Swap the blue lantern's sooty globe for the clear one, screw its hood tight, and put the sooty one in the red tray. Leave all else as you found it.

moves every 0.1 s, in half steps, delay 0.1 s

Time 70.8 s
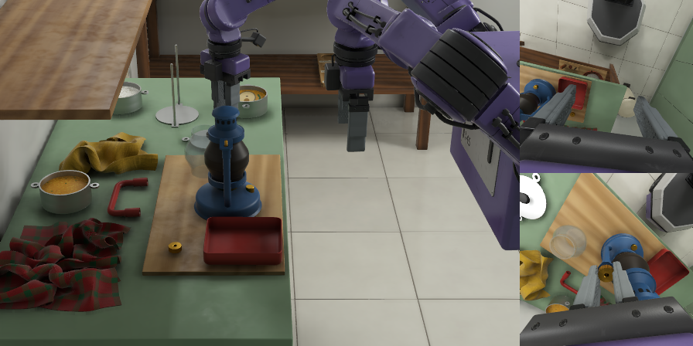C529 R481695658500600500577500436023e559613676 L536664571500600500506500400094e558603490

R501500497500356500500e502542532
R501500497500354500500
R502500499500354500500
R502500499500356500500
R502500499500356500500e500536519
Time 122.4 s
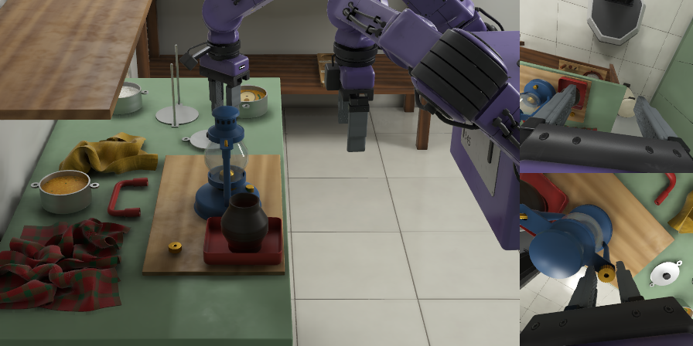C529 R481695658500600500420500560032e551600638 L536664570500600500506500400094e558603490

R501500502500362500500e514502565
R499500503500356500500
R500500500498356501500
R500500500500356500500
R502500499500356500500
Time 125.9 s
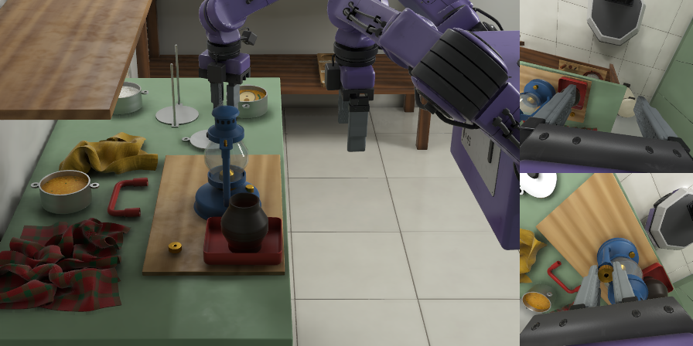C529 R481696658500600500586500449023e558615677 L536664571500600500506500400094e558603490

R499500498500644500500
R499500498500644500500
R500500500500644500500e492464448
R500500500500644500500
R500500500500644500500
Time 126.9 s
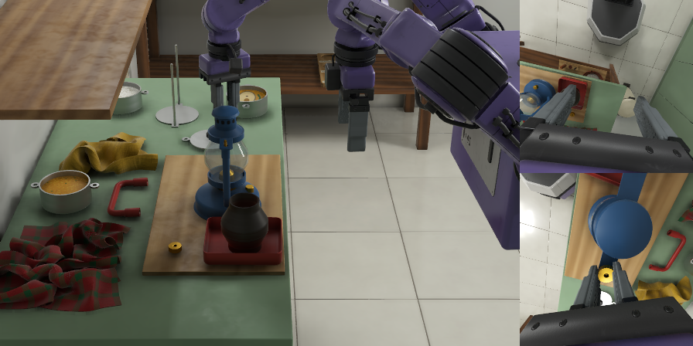C529 R481696658500600500406500465023e554601653 L536664571500600500506500400094e558603490

R500500500502644499500
R500500500500644500500
R500500500500618500500
R500500500500570500500
hold
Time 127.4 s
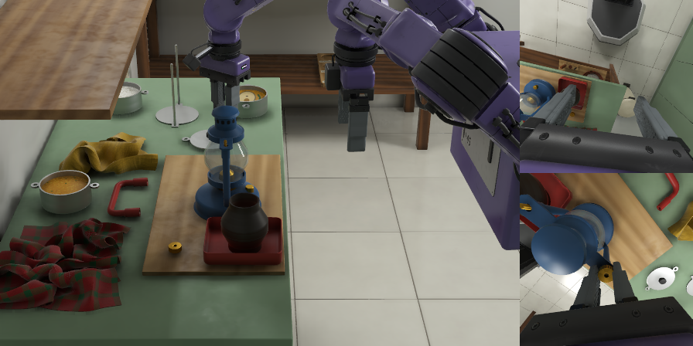C529 R481696658500600500422500562023e552599640 L536664570500600500506500400094e558603490

R500500500500506500500
hold
hold
hold
R500500500500500500510
hold
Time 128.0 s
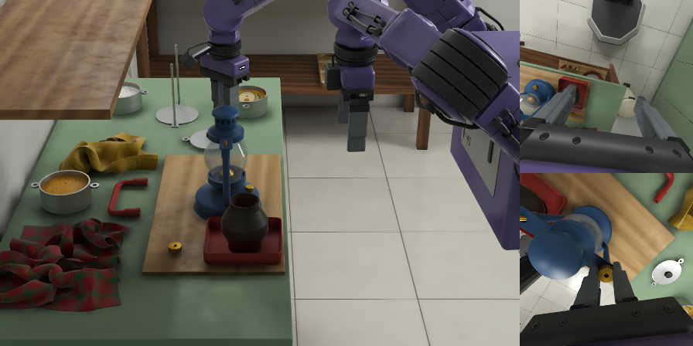C529 R481696658500600500426500567023e551599638 L536664570500600500506500400094e558603490

hold
hold
R502500499500472500500
R502500499500424500500
R500498500500382500500e512500552
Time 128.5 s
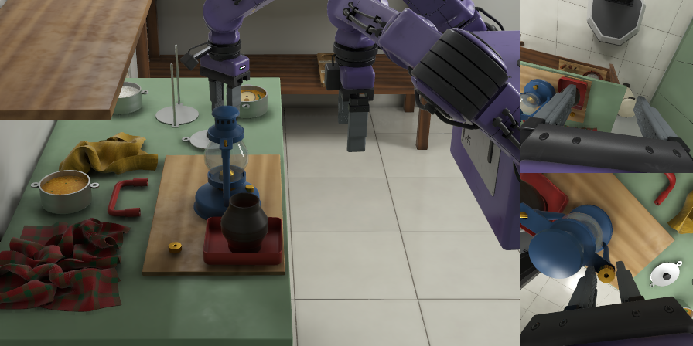C529 R481696658500600500420500560033e551599639 L536664570500600500506500400094e558603490

R500498500500362500500
R498498501500358500500
R500500500500356500500e514512565
R500500500500356500500
R500500500500356500500
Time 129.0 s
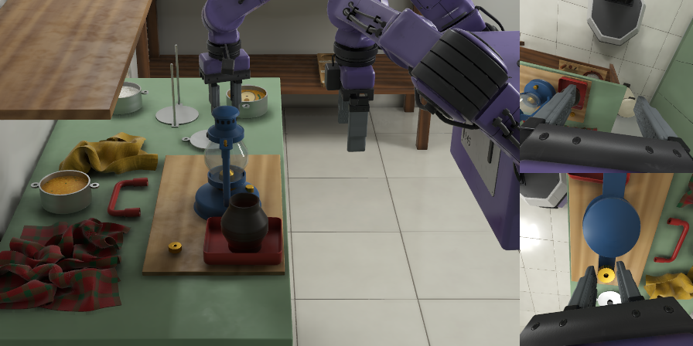C529 R481696658500600500408500460033e554600651 L536664570500600500506500400094e558603490

R500500500500356500500e511522564
R500500500500356500500
R500500500500356500500
R500500500500356500500e510534556
R500500500500356500500
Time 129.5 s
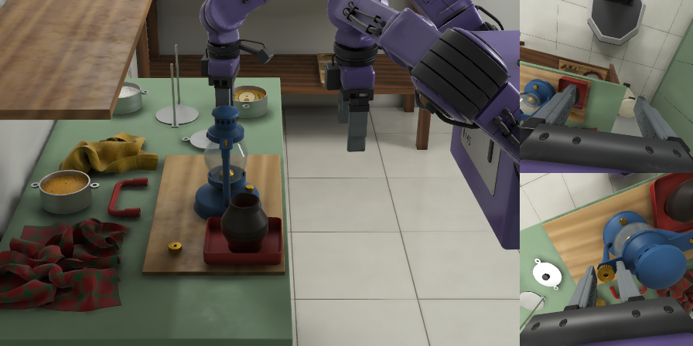C529 R481696658500600500497500400033e556605665 L536664571500600500506500400094e558603490

R502500499500356500500
R500500500500356500500e509540547
R502500499500356500500
R500500500501356502500
R500500500500356500500e504542536
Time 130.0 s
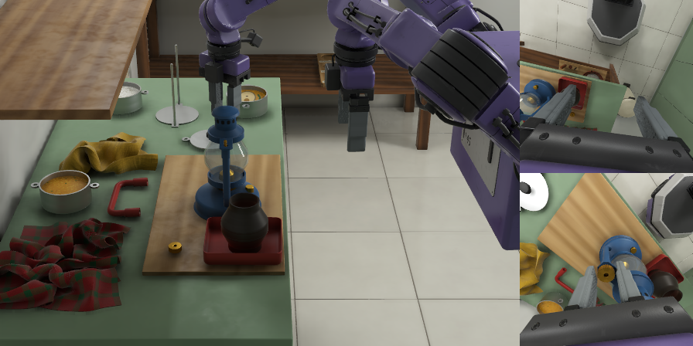C529 R481696658500600500588500453033e558614676 L536664571500600500506500400094e558603490

R500500500500356500500
R500500500500356500500
R500500500500356500500
R502500499500356500500e502536522
R500500500500382500500
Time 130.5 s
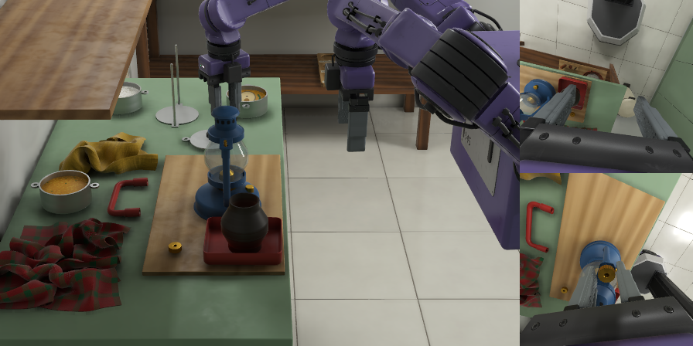C529 R481696658500600500580500559033e559623683 L536664571500600500506500400094e558603490

R500500500500430500500
R500500500500472500467
hold
hold
hold
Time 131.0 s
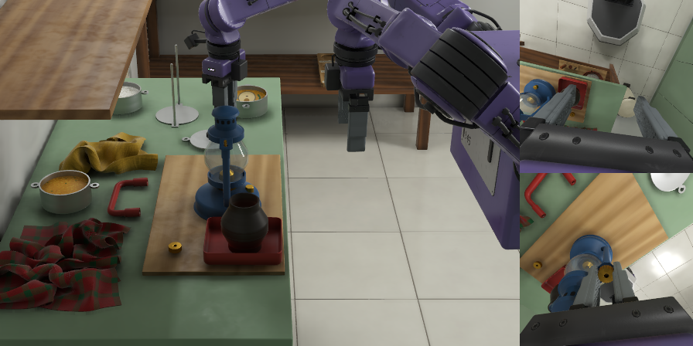C529 R481696658500600500549500587023e559626685 L536664571500600500506500400094e558603490

R502500499500528500500
R502500499500576500500
R502500499500618500500
R502500499500638500500e501470483
R502500499500642500500
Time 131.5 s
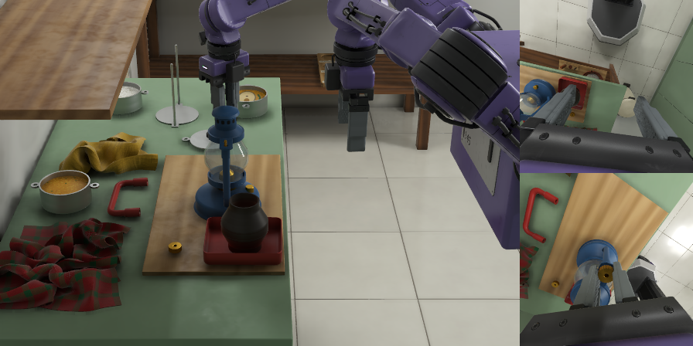C529 R481696658500600500584500555023e559623683 L536664571500600500506500400094e558603490

R499500498500644500500
R499500498500646500500e498462471
R499500498500646500500
R499500498500644500500
R499500498500644500500e496460460
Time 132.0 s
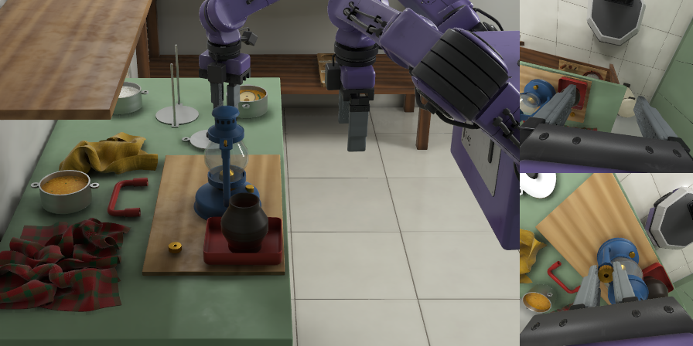C529 R481696658500600500586500449023e558616677 L536664571500600500506500400094e558603490

R499500498500644500500
R499500498502646499500
R500500500502644499500e492464448
R500500500502644499500
R500500500500644500500
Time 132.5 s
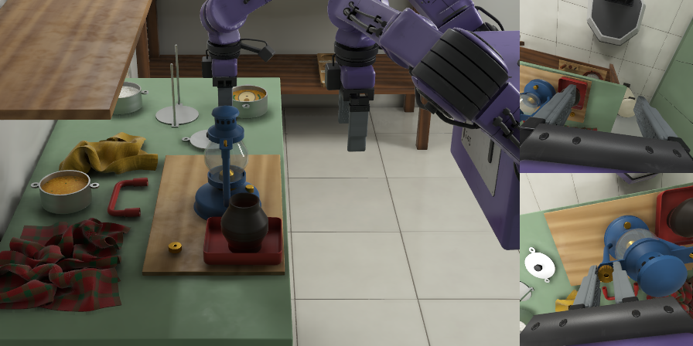C529 R481696658500600500491500400023e557607667 L536664571500600500506500400094e558603490

R500500500500644500500
R500500500500644500500e489478438
R500500500502644499500
R500500500502644499500
R500500500502644499500e486490438
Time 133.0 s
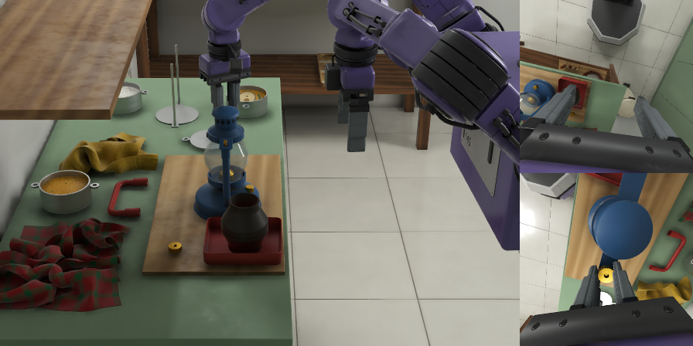C529 R481696658500600500406500465023e555601654 L536664570500600500506500400094e558603490

R500500500502644499500
R500500500502644499500
R500500500500618500500
R500500500500570500500
hold
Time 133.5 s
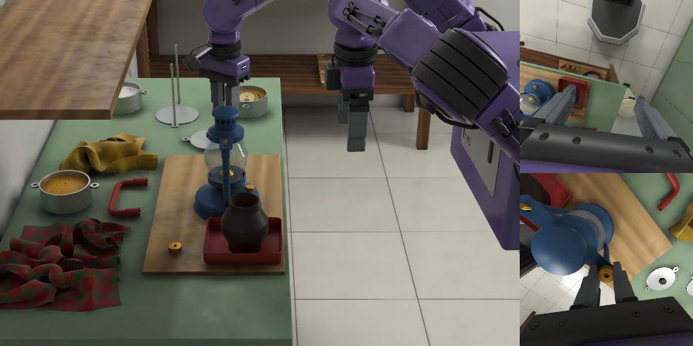C529 R481696658500600500422500562023e552600640 L536664570500600500506500400094e558603490

hold
hold
R500500500502500499510
R500500500502500499509
R500500500500492500500
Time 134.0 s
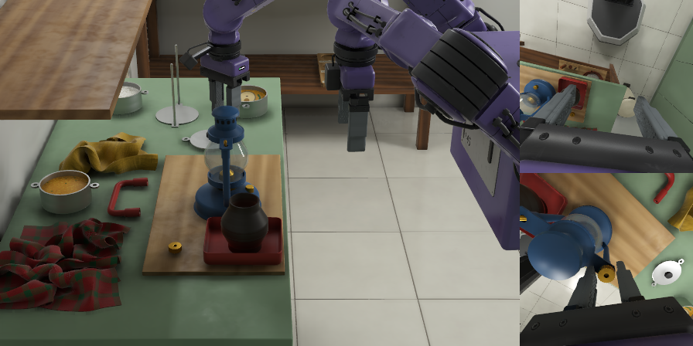C529 R481696658500600500426500567033e551600639 L536664571500600500506500400094e558603490

R500500500500454500500
R501500502500408500500
R501500502500376500500e513500556
R500498500500366500500
R500498500500366500500
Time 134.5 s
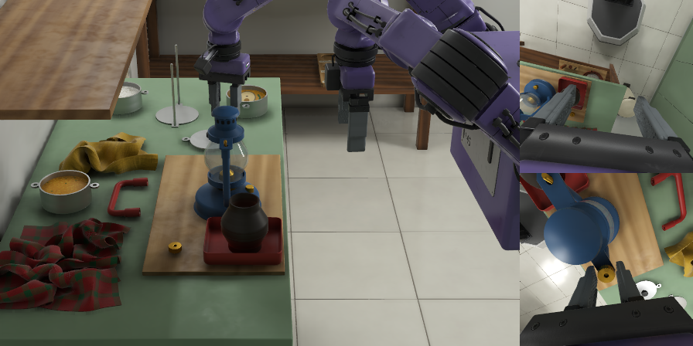C529 R481696658500600500402500518032e552600644 L536664570500600500506500400094e558603490

R500500500500366500500
R502500499500364500500e512516563
R502500499500364500500
R500498500500364500500
R500500500500366500500e509528558
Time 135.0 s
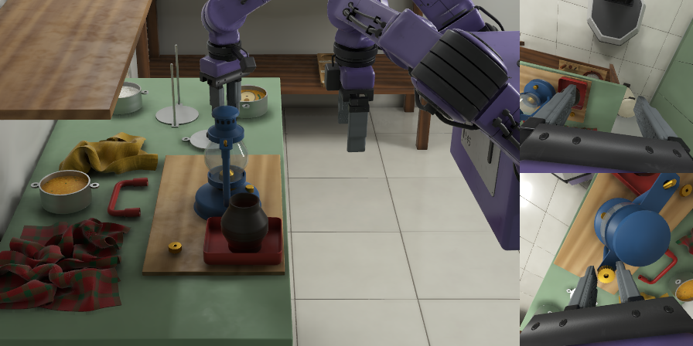C529 R481696658500600500436500423032e555602657 L536664570500600500506500400094e558603490

R500500500500364500500
R500500500500364500500
R500500500502364499500e507534551
R500500500502366499500
R500500500500366500500
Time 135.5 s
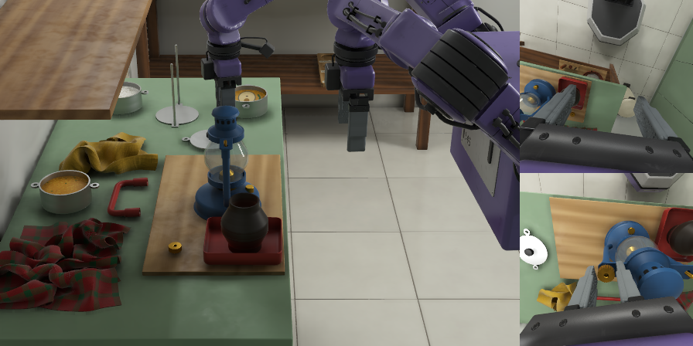C529 R481696658500600500535500406032e557609670 L536664571500600500506500400094e558603490

R500500500500364500500
R500500500500364500500e506540539
R500500500500364500500
R500500500500366500500
R500500500500366500500
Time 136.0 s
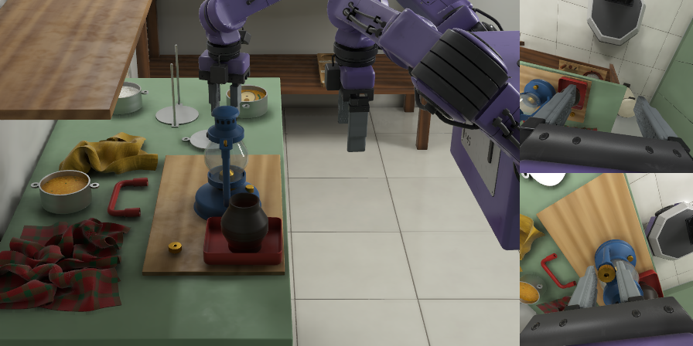C529 R481696658500600500599500484032e558617679 L536664570500600500506500400094e558603490

R500500500500364500500e502538525
R502500499500364500500
R500500500500364500500
R500500500500372500500
R500500500500412500500
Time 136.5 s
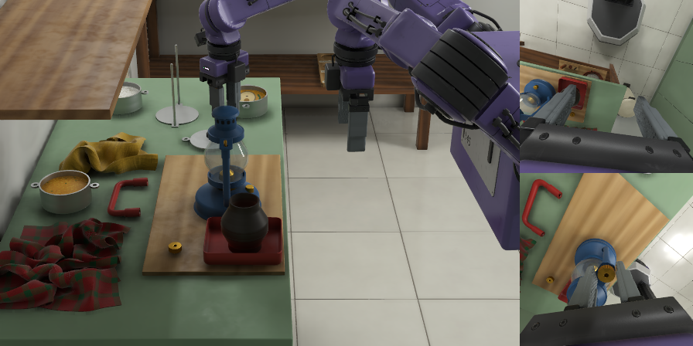C529 R481696658500600500563500578032e559625684 L536664571500600500506500400094e558603490

R502500499500456500467
hold
hold
hold
R500500500500508500500
R500500500500548500500e502496499
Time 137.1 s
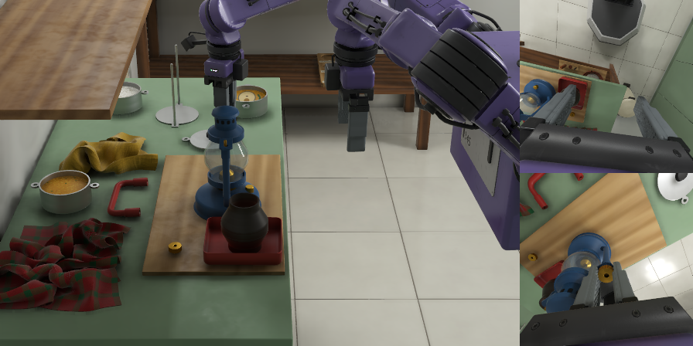C529 R481696658500600500538500593023e559627685 L536664571500600500506500400094e558603490

R500500500500592500500
R500500500500624500500
R500500500500634500500
R500500500500636500500e500468481
R500500500500636500500
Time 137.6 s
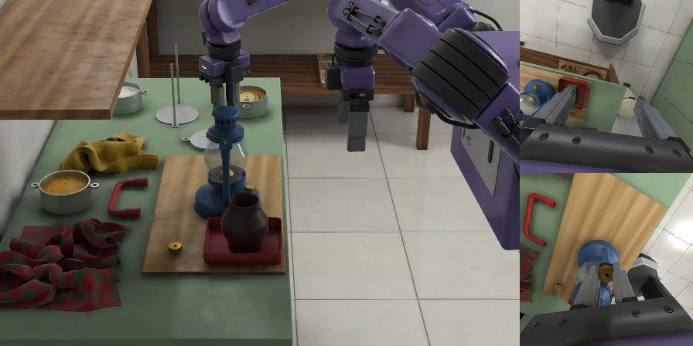C529 R481696658500600500587500550023e559623683 L536664571500600500506500400094e558603490

R499500498500636500500
R499500498501636502500e499464472
R499500498501636502500
R500500500500636500500
R500500500500636500500
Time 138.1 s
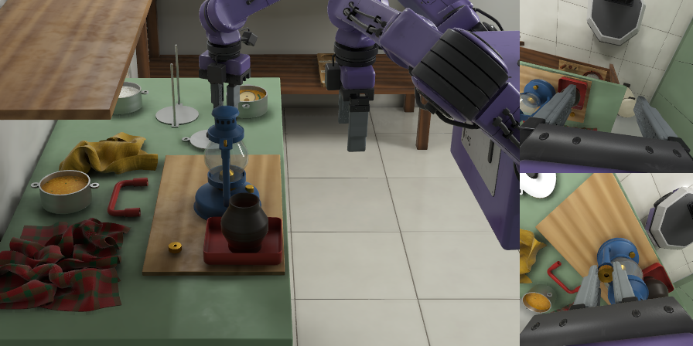C529 R481696658500600500586500449023e558615677 L536664571500600500506500400094e558603490

R500500500500636500500e494464458
R500500500500634500500
R500500500500634500500
R500500500500636500500e490468447
R500500500502636499500
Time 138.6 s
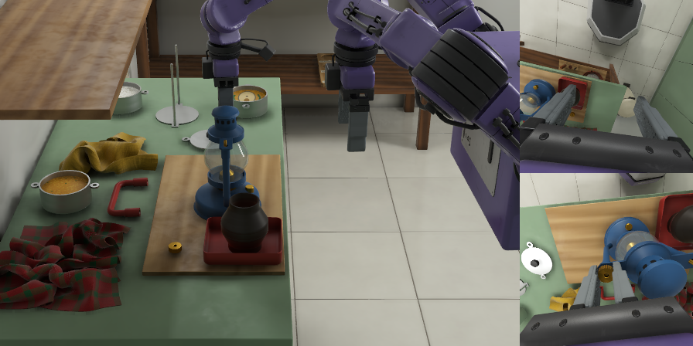C529 R481696658500600500499500400023e557607667 L536664571500600500506500400094e558603490

R500500500502636499500
R500500500500636500500e489478443
R500500500500636500500
R500500500500634500500
R500500500500634500500
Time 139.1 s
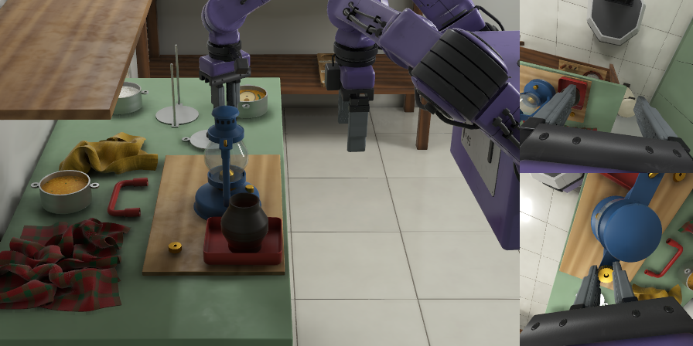C529 R481696658500600500412500452023e555601654 L536664570500600500506500400094e558603490

R500500500500634500500e487494444
R500500500502636499500
R500500500502628499500
R500500500502590499500
hold
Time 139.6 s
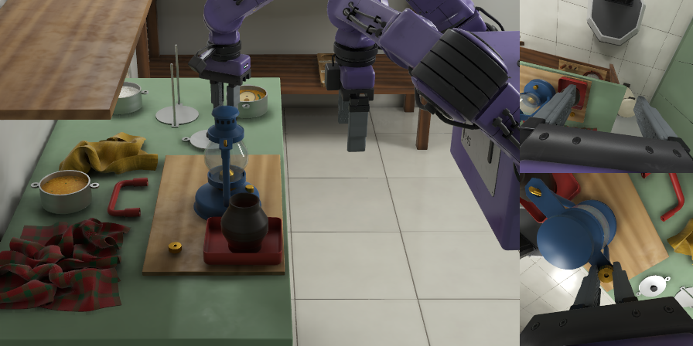C529 R481696658500600500414500552023e552600641 L536664571500600500506500400094e558603490

hold
hold
R500500500500500500500
R500500500500500500510
hold
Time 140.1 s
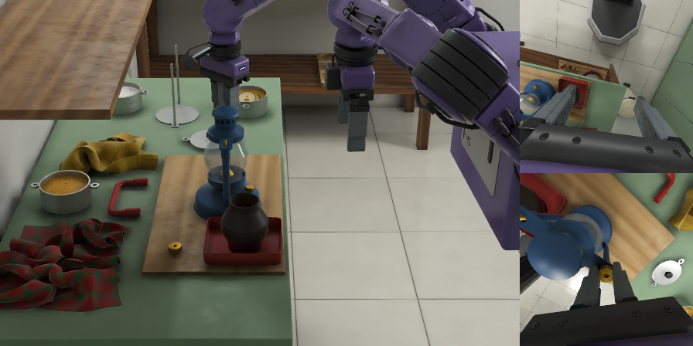C529 R481696658500600500426500567023e551600639 L536664571500600500506500400094e558603490

hold
hold
R500500500500492500500
R500500500500450500500
R500500500500402500500
R500498500500368500500e513500561
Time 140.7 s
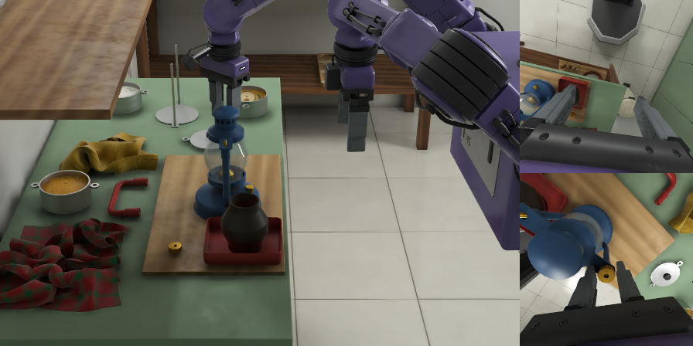C529 R481696658500600500420500560033e551600640 L536664570500600500506500400094e558603490

R500498500500358500500
R500498500500356500500
R500500500500356500500
R502500499500356500500e514518565
R502500499500356500500
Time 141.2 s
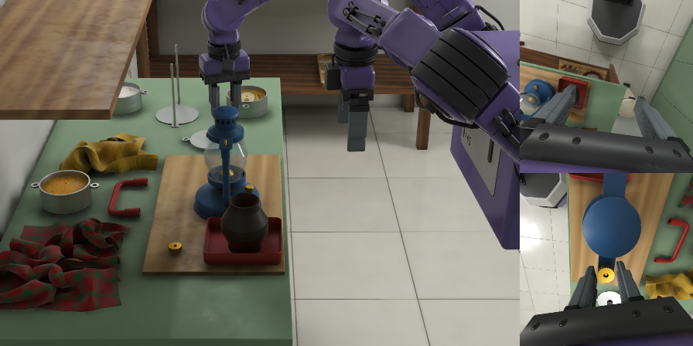C529 R481696658500600500409500460033e554601653 L536664571500600500506500400094e558603490

R500500500500356500500
R500500500500356500500e510532560
R500500500500356500500
R500500500500356500500
R500500500500356500500e508538552
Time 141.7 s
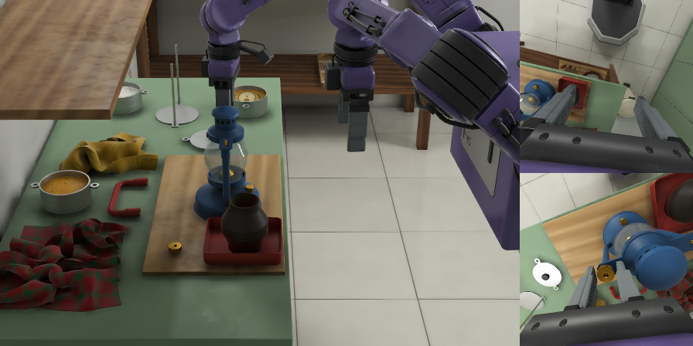C529 R481696658500600500497500400033e557607667 L536664571500600500506500400094e558603490

R500500500500356500500
R500500500500356500500
R500500500500356500500e504542540
R500500500500356500500
R500500500500356500500
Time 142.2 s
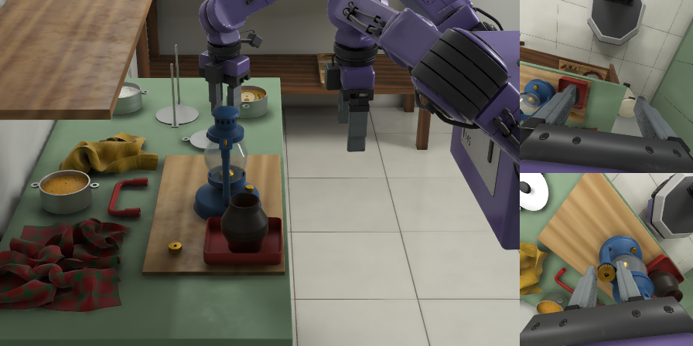C529 R481696658500600500589500454033e558615677 L536664571500600500506500400094e558603490

R500500500500356500500
R502500499500356500500e505538526
R500500500500356500500
R500500500500356500500
R500500500500356500500
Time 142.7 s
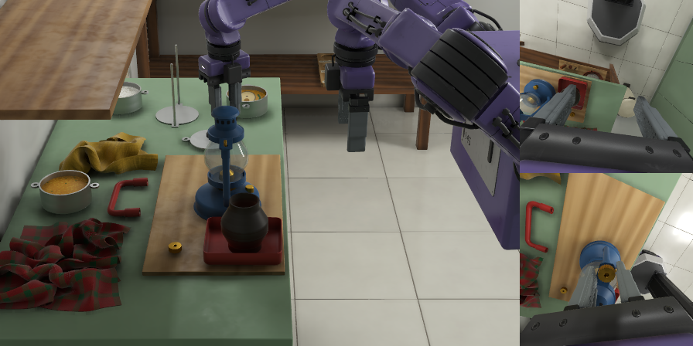C529 R481696658500600500580500560033e559624683 L536664570500600500506500400094e558603490

R500500500498364501500
R500500500498406501500e503524512
R500500500500452500467
hold
hold
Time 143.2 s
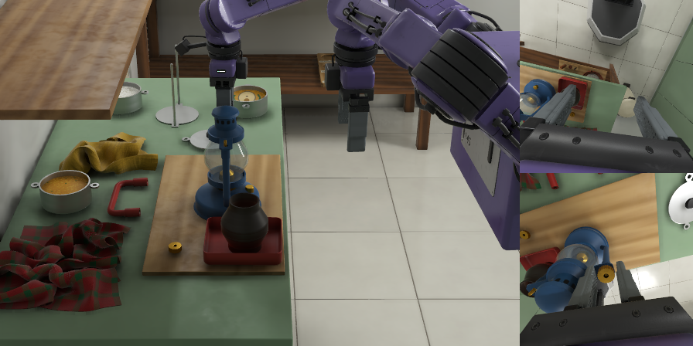C529 R481696658500600500507500600024e559629686 L536664571500600500506500400094e558603490

hold
R500500500500510500500
R500500500500550500500
R500500500500598500500
R500500500500632500500e500474488
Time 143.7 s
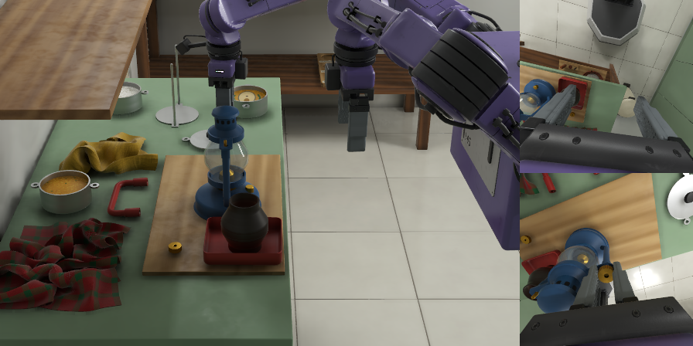C529 R481696658500600500523500597023e559629686 L536664570500600500506500400094e558603490

R502502499500642500500
R502502499500644500500
R500502500500644500500e499466479
R499502498500644500500
R499504498500646500500e496468476
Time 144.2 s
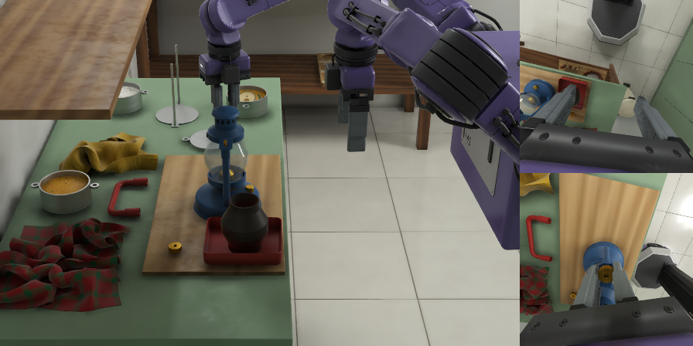C529 R481696658500600500597500525023e559622682 L536664571500600500506500400094e558603490

R499504498500646500500
R499504498500646500500
R499504498500644500500
R499504498500644500500e494462458
R499506498500644500500
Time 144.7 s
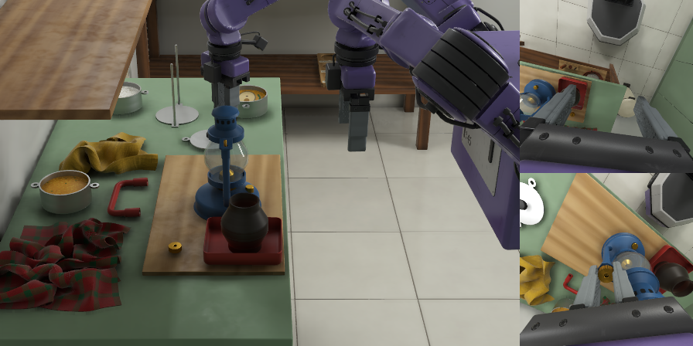C529 R481696658500600500564500423023e558613675 L536664571500600500506500400094e558603490

R499506498500644500500
R499506498500644500500e490466447
R500506500499644498500
R500508500499646498500
R500508500499646498500e484476439
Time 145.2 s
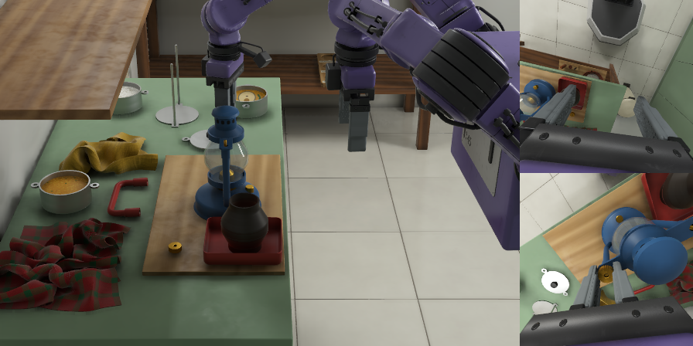C529 R481696658499600500459500409023e556605664 L536664570500600500506500400094e558603490

R500508500500644500500e484480439
R500508500502644499500e484486439
R500510500502644499500
R500510500499644498500
R500510500499644498500
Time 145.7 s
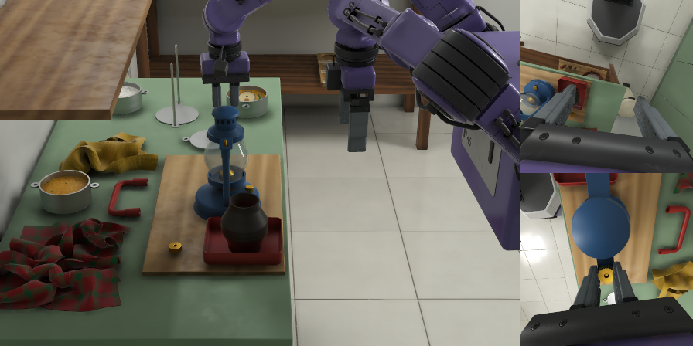C529 R481696658499600500400499498023e554601651 L536664570500600500506500400094e558603490

R500510500500636500500
R500510500502596499500
hold
hold
R500510500499502498500
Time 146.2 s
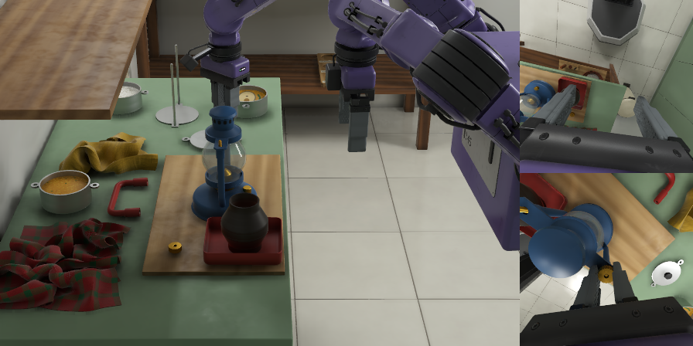C529 R481696658499600500426499567023e551600639 L536664570500600500506500400094e558603490

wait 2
R500506500
R500502500
R500500500
R500500500500500500510
hold
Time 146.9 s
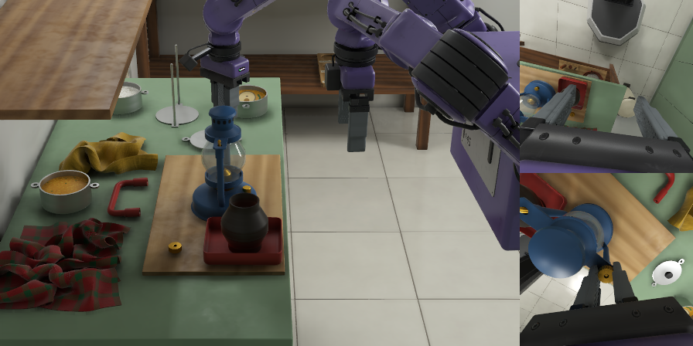C529 R480696658500600500426500567028e551600639 L536664570500600500506500400094e558603490

R502496499
R502472499
R502442499
R498410497
R497396488e531474499
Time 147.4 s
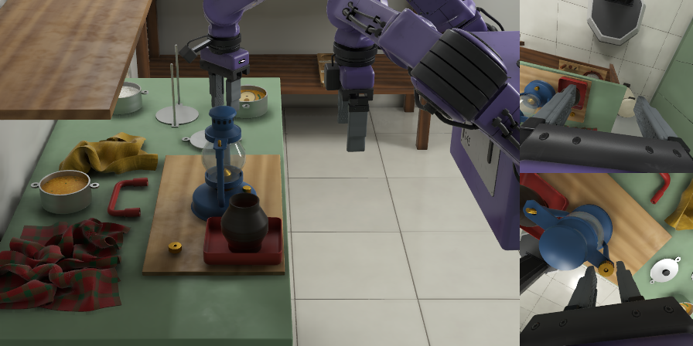C529 R481690658499600500426499567033e553598639 L536664571500600500506500400094e558603490

R488406470
R481434448
R468476421
R457512397499496498500
R452546386499482498500
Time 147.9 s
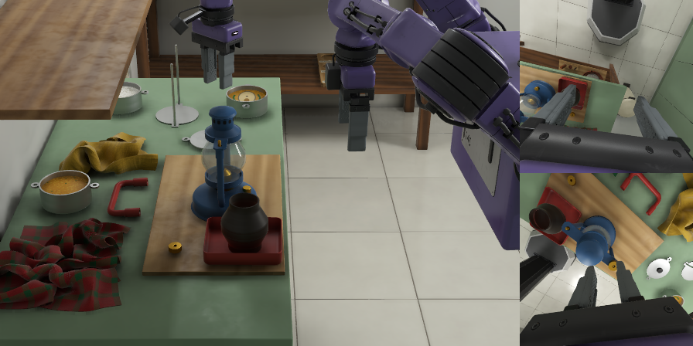C529 R478675650499600500426499567033e557595635 L536664571500600500506500400094e558603490

R451566384500464500503
R453580387500434500500
R455588391500410500500
R458594394498394501500
R458600398498388501500
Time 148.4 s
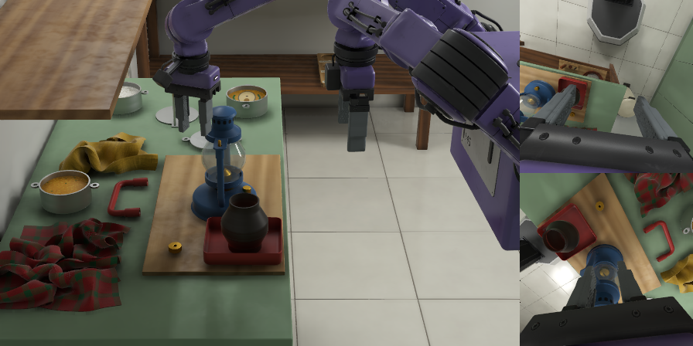C529 R466691622501600501405500530036e546605626 L536664570500600500506500400094e558603490

R461608406498388501500
R464614416498388501503
R471624430498388501500
R477626446498392501500
R484614465499408503500
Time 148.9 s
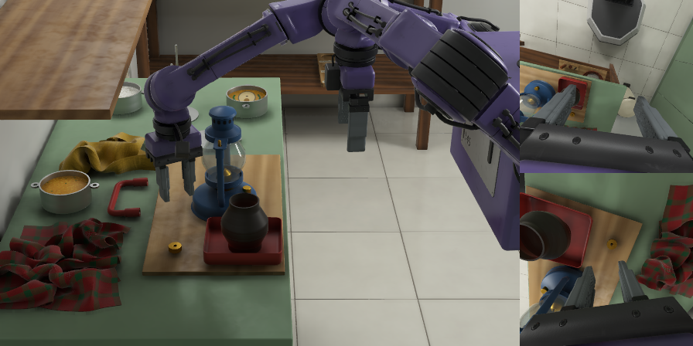C529 R458715603501600500415501447039e534626621 L536664570500600500506500400094e558603490

R491588482499430503500
R497552495499458503500
R499524498
hold
hold
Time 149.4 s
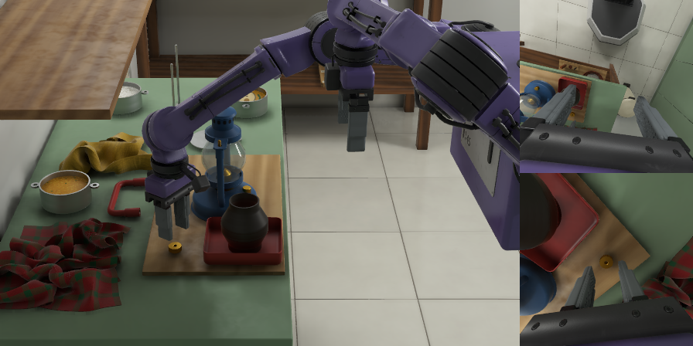C529 R457730599500600500443500418039e530640620 L536664571500600500506500400094e558603490

R500500500500500500500
hold
R501504502
R501526502
R499548503
R498558501
R497550499
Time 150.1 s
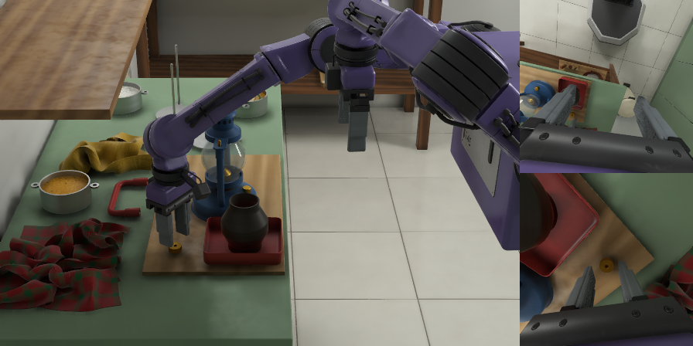C529 R457736600500600500443500418039e530643620 L536664570500600500506500400094e558603490

R500530500
R502512499
hold
hold
hold
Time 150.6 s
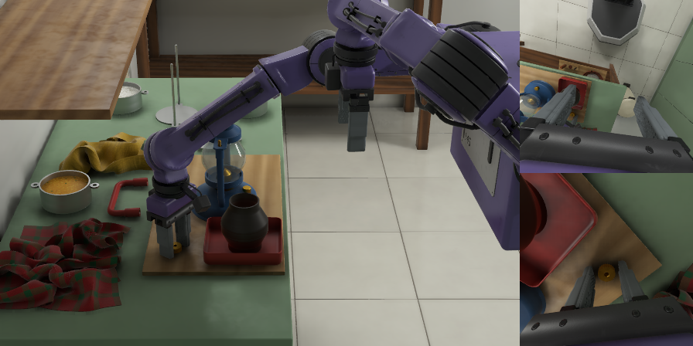C529 R457741600500600500443500418039e529649619 L536664570500600500506500400094e558603490

R500500500500500500461
hold
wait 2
R500494500
R500486500
R500476500
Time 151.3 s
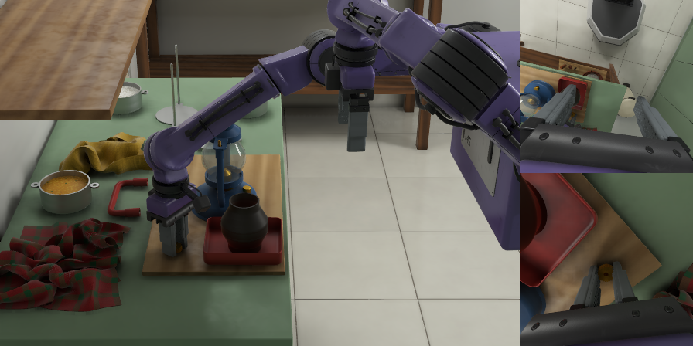C529 R457741600500600500443500418023e529648619 L536664570500600500506500400094e558603490

R500472500
R500476500
R500486500
hold
hold
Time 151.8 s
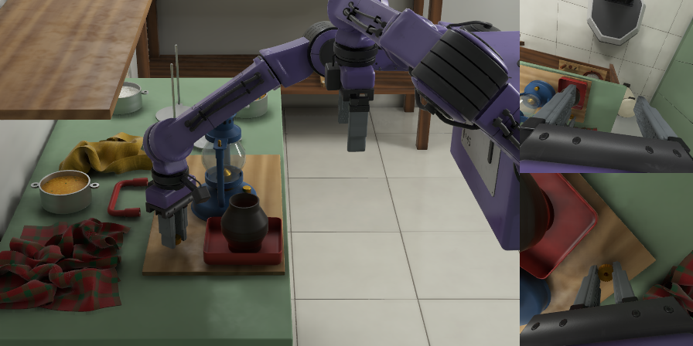C529 R457736600500600500443500418023e530645620 L536664570500600500506500400094e558603490

hold
R502478499500468500500
R503458501500434500500
R507434500500400500500
R514426500500382500500e506440532
R527422497500370500500e513428542
